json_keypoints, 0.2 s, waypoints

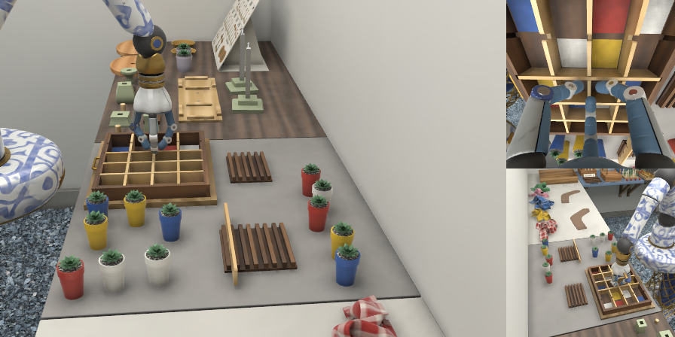R 417 197 64, -1 -5 -100, 87 -49 2, 21, tips 0 -20 145, 15 9 145, -15 9 144. Base. Camera 474 -1110 639, 12 89 -44, 99 -13 2
{"arm": {"points": [417.7, 202.7, 184.3, 399.3, 207.1, 64.1, 434.6, 187.0, 64.8], "thumb": [0.0, -20.4, 145.1], "index": [15.1, 8.7, 144.6], "middle": [-14.7, 8.8, 144.2]}, "base": [0.0, 0.0, 0.000]}

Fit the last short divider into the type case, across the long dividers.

{"arm": {"points": [469.2, 70.4, 211.0, 441.6, 66.4, 91.2, 495.9, 66.9, 91.0], "thumb": [0.0, -25.2, 146.2], "index": [21.5, 12.8, 146.0], "middle": [-21.8, 12.3, 146.0]}, "base": [-0.2, 0.0, 0.000]}
